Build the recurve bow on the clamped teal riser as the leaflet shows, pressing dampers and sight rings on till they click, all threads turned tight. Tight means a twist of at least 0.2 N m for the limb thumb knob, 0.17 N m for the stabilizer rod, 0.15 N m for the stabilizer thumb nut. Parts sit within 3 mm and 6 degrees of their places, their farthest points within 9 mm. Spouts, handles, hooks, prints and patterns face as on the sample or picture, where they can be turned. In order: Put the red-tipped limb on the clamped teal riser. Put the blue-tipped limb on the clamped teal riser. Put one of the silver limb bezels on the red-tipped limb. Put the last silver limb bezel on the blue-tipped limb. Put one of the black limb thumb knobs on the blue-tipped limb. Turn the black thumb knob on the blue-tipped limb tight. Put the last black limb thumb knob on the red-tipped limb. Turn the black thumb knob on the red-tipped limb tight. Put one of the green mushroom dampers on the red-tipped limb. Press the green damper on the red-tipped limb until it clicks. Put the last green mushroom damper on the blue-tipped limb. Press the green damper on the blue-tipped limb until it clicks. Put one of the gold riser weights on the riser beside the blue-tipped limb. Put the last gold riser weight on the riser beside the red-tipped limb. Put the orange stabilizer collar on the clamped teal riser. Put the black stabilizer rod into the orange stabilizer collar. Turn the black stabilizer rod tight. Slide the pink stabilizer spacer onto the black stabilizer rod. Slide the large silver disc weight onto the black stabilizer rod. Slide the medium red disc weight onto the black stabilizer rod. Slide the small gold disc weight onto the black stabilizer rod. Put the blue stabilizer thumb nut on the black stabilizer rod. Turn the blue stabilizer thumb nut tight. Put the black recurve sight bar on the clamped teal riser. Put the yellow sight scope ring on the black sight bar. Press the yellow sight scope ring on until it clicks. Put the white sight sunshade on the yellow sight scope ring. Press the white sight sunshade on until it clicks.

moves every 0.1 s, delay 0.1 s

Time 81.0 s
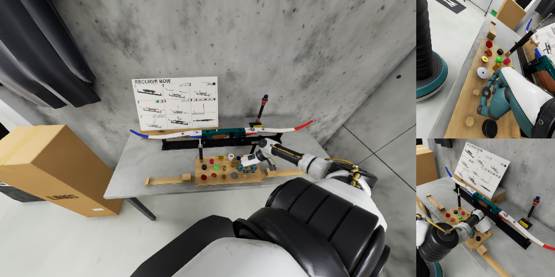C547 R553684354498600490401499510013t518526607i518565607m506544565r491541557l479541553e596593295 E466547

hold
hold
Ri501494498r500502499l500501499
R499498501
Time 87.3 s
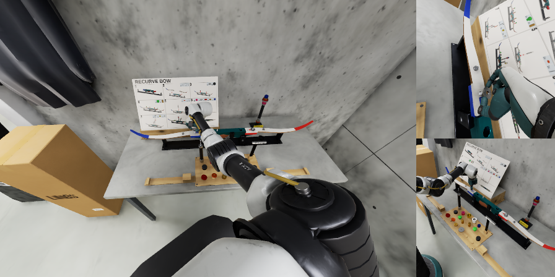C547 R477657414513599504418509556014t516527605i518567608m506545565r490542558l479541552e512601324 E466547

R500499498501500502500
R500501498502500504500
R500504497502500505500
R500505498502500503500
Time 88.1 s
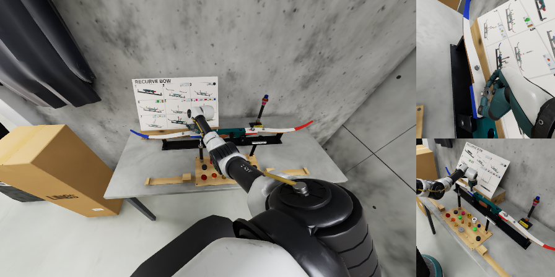C547 R477660415508599507417502556014t517527606i518566608m506544566r490542559l479541553e514603323 E466547

Rt500502499m500500499r500500499l500500499
R500502498t501503499i501494498m500501498r500500498l500501499
Rt500504499l500501498
Rt500504499i501493498m500501498r499501498
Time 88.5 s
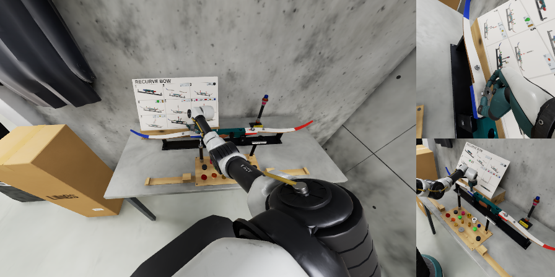C547 R477660415508599507417502556014t517527605i517566607m506545565r490542557l478541552e514603323 E466547

R499498498
R499494498
R500491498m500500499
R500489498t500503499
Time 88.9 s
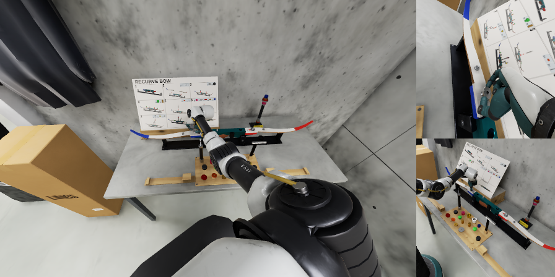C547 R477659414508599506417503556014t517527606i517566608m506545563r489543556l478542551e514603323 E466547

Rt500501499i501496498
R500495498m500499502r500499501l500500501
Rm500499503r500499502l501499502
Rt499501499
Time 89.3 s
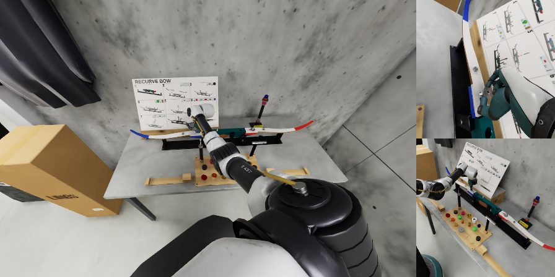C547 R477657414508599507417503556014t517527606i518566608m506545564r490542557l478542552e515604322 E466547

Rm500500502
hold
hold
R499498498
hold
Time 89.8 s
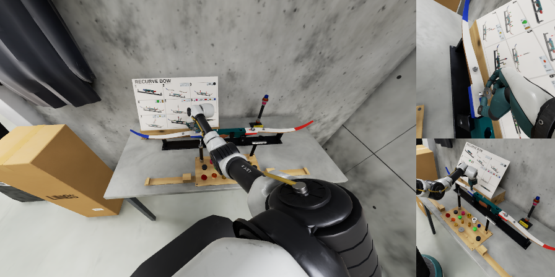C547 R477657414508599507417503556014t517526606i518566608m506544566r490542558l479541553e515604322 E466547

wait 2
R500501498499500503500
R501504498499500505500
R502505498
R500505498500500502500
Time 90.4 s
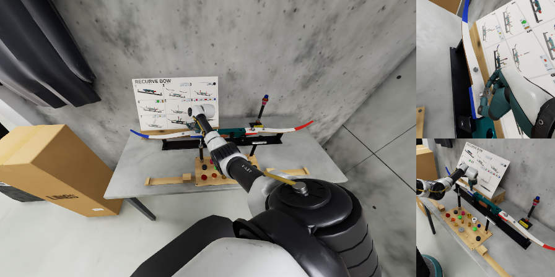C547 R477658414504600506417500556014t517526606i518566608m506544566r490542558l479541553e516604323 E466547

R499505498
R499504499
hold
R500499499
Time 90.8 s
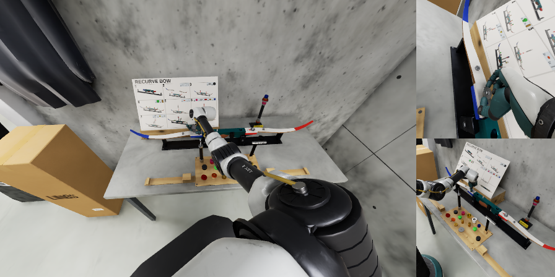C547 R477661414503600505417499556014t517526606i518566608m506544566r490542558l479541553e516604323 E466547

Rr500500501l500500501
Rt500502499i500495498
Rt500501500i500496499
R500499498t500503499i501494498l501500500
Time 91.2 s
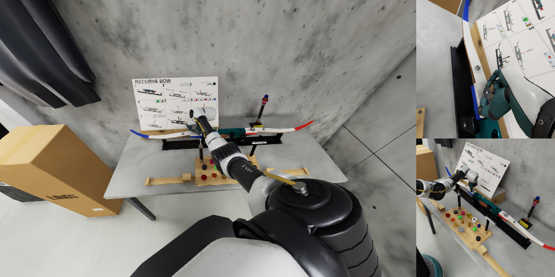C547 R477661414502600506417499556014t517526606i517566608m506544566r490542559l478541554e516604323 E466547

R500502498t500506498i501492497m500500498r500500498l501500498
R500503498t500503499i501496499m500500499r500500499l500500499
Rt500499500i500501500m500500501r500500501l500500501
Rt500497500i500503500m500500501r500500501l500500501
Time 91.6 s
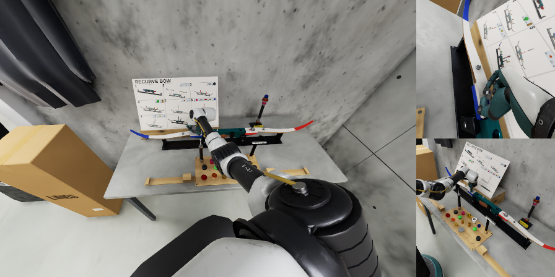C547 R477662414502600506418499557014t517526607i518566607m506544565r490542558l478541553e516604323 E466547

Rt499495500i499504500
Rt499494500i499506500m500500502r500500502l500500501
Ri499507500m500499505r500498503l500500502
Rt499496501i499506501m500500505r500498503l500500503
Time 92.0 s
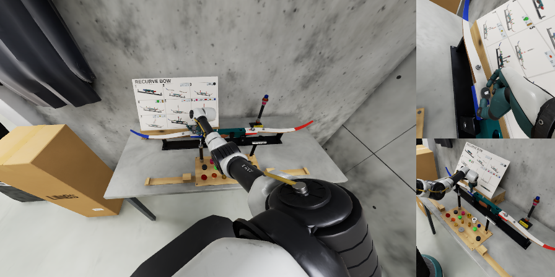C547 R477662414502600506418499557020t517522606i517569607m506544567r490542560l478541554e516604323 E466547

Ri499504501m500500505r500499503
R500499498r500500504l501499504
R500496498t501505499i501495499m500500501r500500502l501499502
R500491498t501511497i501490497m500500497r500501498l501500499
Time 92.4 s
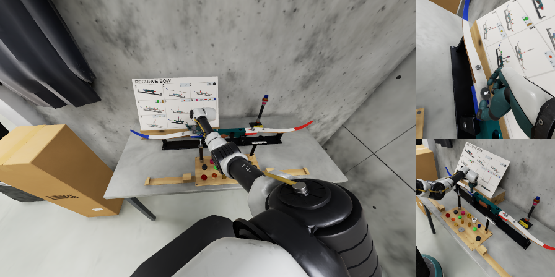C547 R477662414502600506418499557026t516519607i516575607m506544573r490540564l478540558e516604323 E466547

R500484498t501516496i502485495r500500497
R500482498t500497501i499504502m500500502r500500502l500500501
R500485498r500500502l500499502
R500491498m500500502r500500502
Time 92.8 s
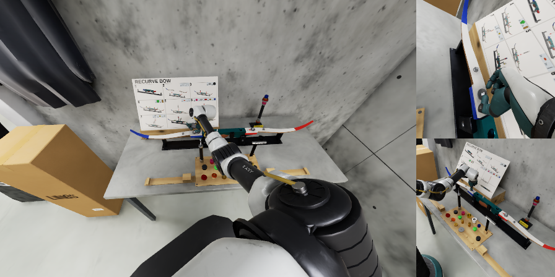C547 R477657414503600506417499556014t517527605i517568606m506544573r490540565l479540558e517605322 E466547

R500495499m500500501
hold
hold
hold
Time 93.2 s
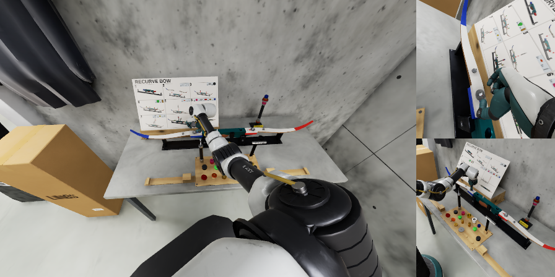C547 R477656414503600505417499556023t517521606i516573608m506544574r490540566l478539559e517604322 E466547

hold
Rt500498504i500503506m500500504
Rt501490513i501513514m499502520
Rt500479516i504524515m498522541
Rt499472511i506526508m500555543
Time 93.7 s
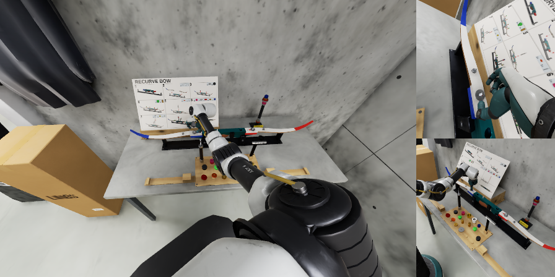C547 R477656414503600506417499556035t517514616i517584620m506544589r490540566l478539559e517604322 E466547

Rt499478504i505514503m501552527
Rt499489499i504504500m502534508
Rt499496499i502502500m501516500
hold
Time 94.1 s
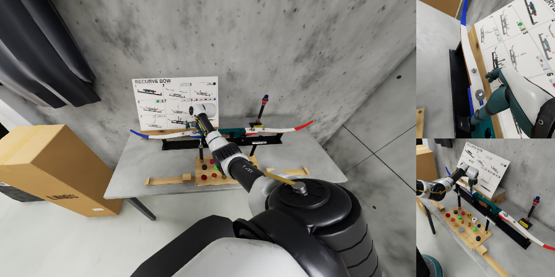C547 R477656414503600506417499556096t516488623i523604625m506602626r490540566l478539559e517604322 E466547

hold
R502495495500504500500t500508501i500493501m500495499
R505491491500509500500t500512501i500486501m500489500
R509489487500514500500t500515501i500487501m500488500
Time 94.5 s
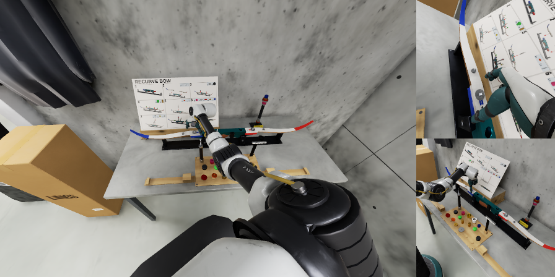C547 R477655413503600505420499559094t515493624i523600625m506602625r490540566l478539559e517605322 E466547

R512487485500518501500t500513500i500489500m500488500
R514488483500519501500t500513500i500489500m500488500
R514489483500519501500t500513500i500490500m500488500
R514492483500519501500t500510500i500489500m500488500
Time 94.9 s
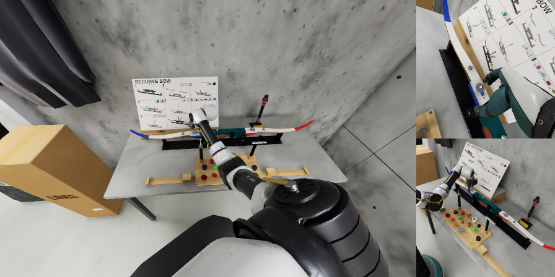C547 R483650407503600505439498579056t515512624i523582626m506584625r490540566l478539559e523616312 E466547

R514494484500519501500t500503500i500496500m500495500
R515496484499519501500t500502500i500496500m500495500
R515498483499519501500m500498500
R516500483500519500500t500511499i500493499m500494499r500501498l501500499
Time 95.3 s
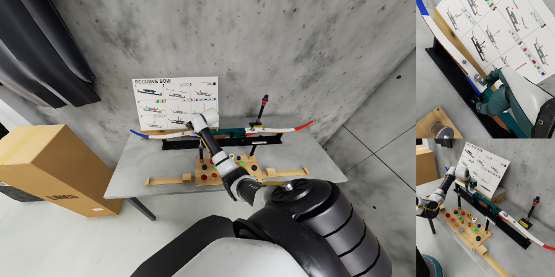C547 R489649401502600504460497592045t515517624i523576626m506577625r490540566l478539559e526621307 E466547

R516501483500519500500t500504499i500497499m500497499r500501500l501500500
R516502483500520501500t500499500i500501500m500501500r500500501
R515503483500520501500m500502501l500500501
R514504482499519500500
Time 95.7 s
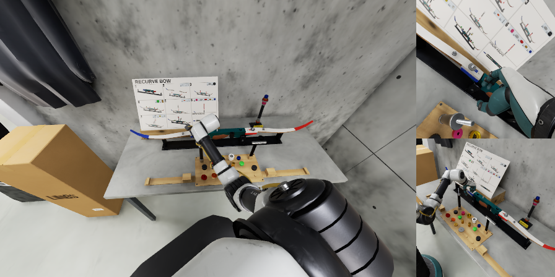C547 R495650395501600503487497599039t515520624i523574625m506574625r490540566l479539559e528625300 E466547

R514504482499519500500
R513504482500519500500
R512505482500519500500
R510504482500519500500
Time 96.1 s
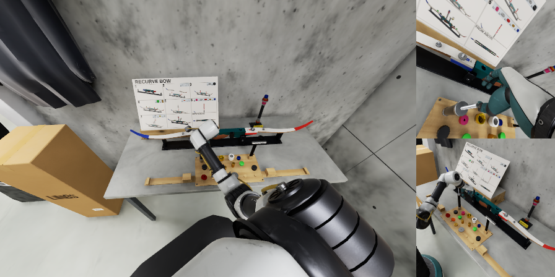C547 R502653387501600502518498598041t515519624i523575625m506575626r490540566l479539560e528629292 E466547

R510504482500519500500
R509505481499519500500
R508505481499519500500
R507504481500519500500
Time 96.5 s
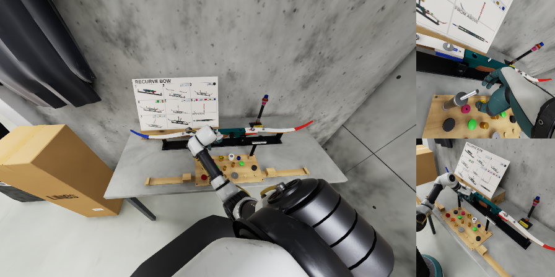C547 R505655380501600501541498591041t515519624i523575625m506575626r490540566l479539560e527631288 E466547

R507504481500519500500
R507505480499519500500
R506505480499519500500
R506505481500520500500
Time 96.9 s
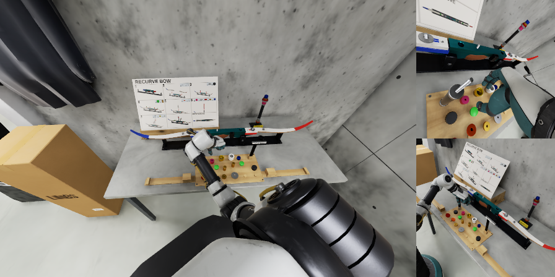C547 R508657373501600501564499577041t515519624i523575625m506575626r490540566l479539560e524632283 E466547

R506504481500519500500
R506504481500519500500
R506504481499519501500
R505504483499516501500
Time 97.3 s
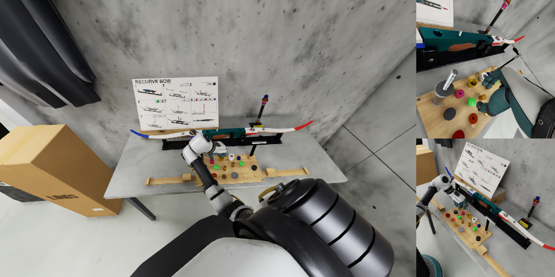C547 R511659365501600501583499556041t515519624i523575625m506575626r490540566l479539560e522632280 E466547

R504503487500513500500
R502501493
R500499497
hold
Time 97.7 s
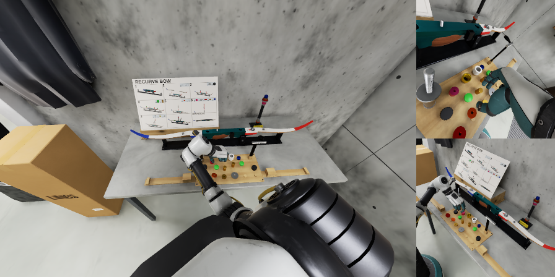C547 R512661361500600501590499543041t515519624i523575625m506575626r490540566l479539560e521633279 E466547

R499498499500500500500
hold
B502501505
B507505518
B512509532
B514510536
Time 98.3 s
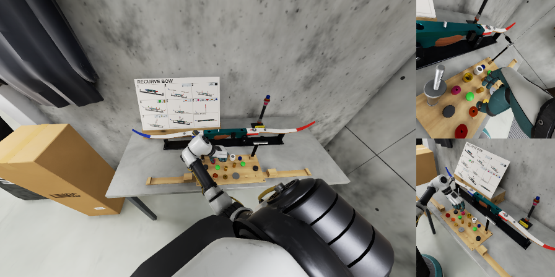C547 R512661361500600501590500543041t515519624i523575625m506575626r490540566l479539560e520633279 E466547

B511507528
hold
hold
hold
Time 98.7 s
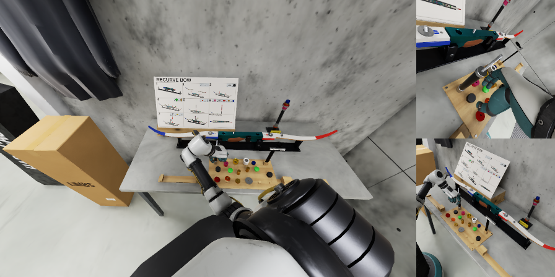C547 R513661361501600500590499543041t515519624i523575625m506575626r490540566l479539560e523633278 E466547

hold
hold
R496499501
hold
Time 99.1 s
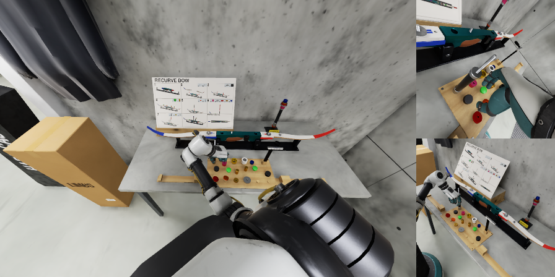C547 R512661361500600501590500543041t515519624i523575625m506575626r490540566l479539560e520633279 E466547

hold
hold
hold
R500503499
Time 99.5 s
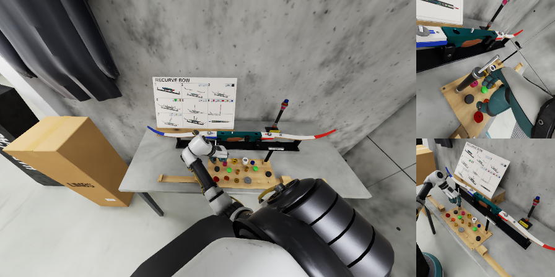C547 R513661361500600500590500543041t515519624i523575625m506575626r490540566l479539560e521633279 E466547

R499509499
R499520499
R499528498
R499534498
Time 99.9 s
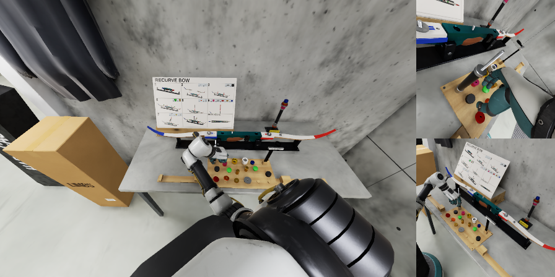C547 R512665361500600501590499543041t515519624i523575625m506575626r490540566l479539560e522633278 E466547

R499535499
R499530499
R499522499
R500516499
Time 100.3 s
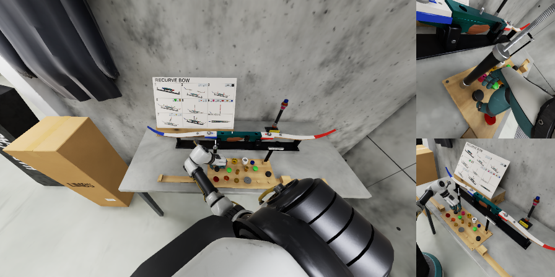C547 R512681361500600500590500543041t515519624i523575625m506575626r490540566l479539560e522633276 E466547

R500511499
R500505499
hold
hold
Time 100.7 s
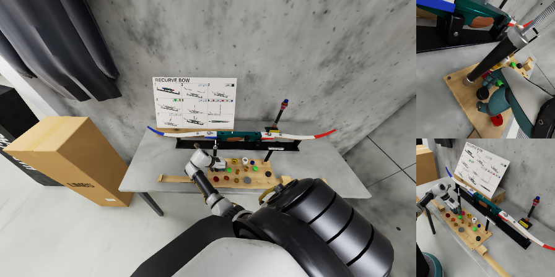C547 R512685361500600500590500543041t515519624i523575625m506575626r490540566l479539560e522633276 E466547

Rt500511500i500489500m500489500
Rt500505499i500498499m500498499
Rt500504500i500496500m500496500
Rt500503500i500495500m500495500
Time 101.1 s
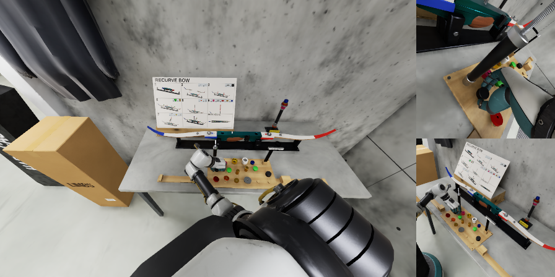C547 R512685361500600501590500543030t515525624i524570625m506570625r490540566l479539560e522633276 E466547

Rt500502500i500496500m500495500
Rt500499500i500499500m500498500
Rt500506499i500498499m500498499r500500499l500500499
Rt501513497i499495499m500496498r500500497l500500497
Rt501517496i499493498m500494497l501500497
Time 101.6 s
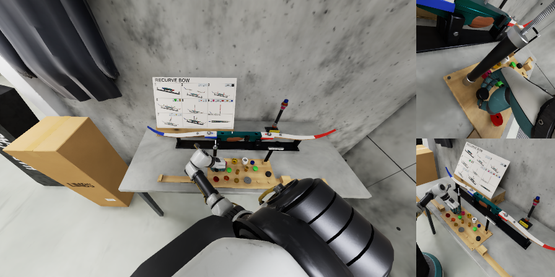C547 R512685361500600501590500543027t515525624i524567625m506566626r490540566l479539559e522633276 E466547

Rt501515496r500500497
R499496500t501515496i499491498m500492498r500500497l501501498
R499491500l501500498
R502481501500499500500r500500497l500500498
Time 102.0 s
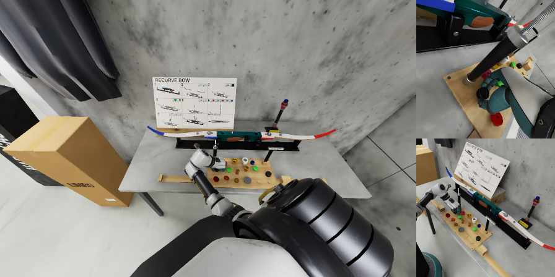C547 R512685361500600500590500543024t515527624i524567625m506566625r490540562l479539556e522633276 E466547

R506471502500496501500l500500498
R514464506500491501500r500501497l500500498
R523462512500486501500
R527464517501483501500r500501498l500501498
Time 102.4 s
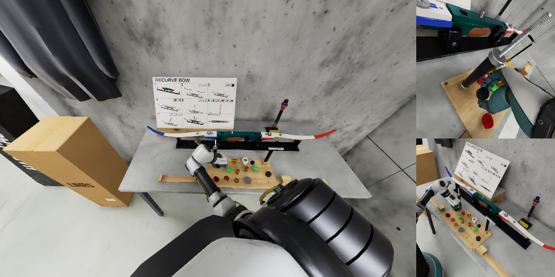C547 R515674362499600501588500548024t515527624i524566625m507566626r490540559l479540553e526634276 E466547

R526466523501481501500
R519471528501481500500
R512473534501481500500t502515496r499501499l500501499
R502475539501481500500
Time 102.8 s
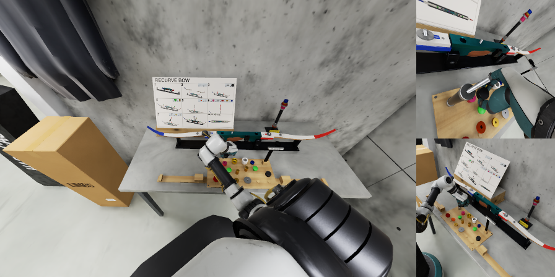C547 R525661372498600501572501569024t515527624i524566625m507566626r490541557l479541552e541632283 E466547

R492477544501481500500
R481480546501481499500r500501499
R471482544501482499500
R464485541501484499500
